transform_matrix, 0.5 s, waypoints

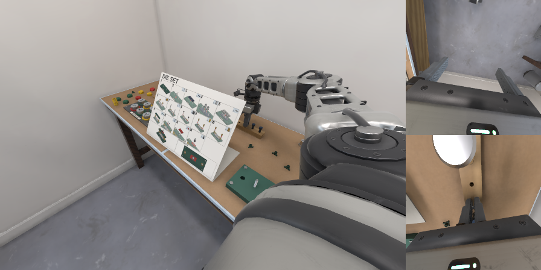R 374 -657 821, -1 0 -100, 14 -99 0, 7. L 449 187 1144, 0 0 -100, 0 100 0, 110. Base. Head -46 40. Camera 99 -61 1266, 53 -55 -64, -72 -70 0
right matrix: 0.990 0.139 -0.006 0.374 0.139 -0.990 -0.003 -0.657 -0.006 0.002 -1.000 0.821; gripper: 0.007
left matrix: -1.000 -0.002 0.000 0.449 -0.002 1.000 -0.001 0.187 0.000 -0.001 -1.000 1.144; gripper: 0.110
base: 0.000 0.000 0.000
head: -0.800 0.700

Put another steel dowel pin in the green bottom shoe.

right matrix: 0.990 0.139 -0.004 0.375 0.139 -0.990 -0.003 -0.612 -0.004 0.003 -1.000 0.880; gripper: 0.000
head: -0.799 0.700
